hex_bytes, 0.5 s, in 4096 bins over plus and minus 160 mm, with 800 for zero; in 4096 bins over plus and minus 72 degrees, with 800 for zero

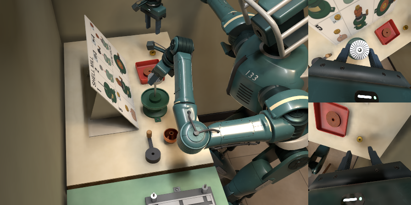R -1 924 1301, -1 100 0, -70 0 71, 49. L 10 892 952, -39 88 26, 54 0 84, 54. Base. Camera 1894, 0 73 68, 100 0 0

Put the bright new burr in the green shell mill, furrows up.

8008008008008008008D86A77F7A8D800800800A03800800800
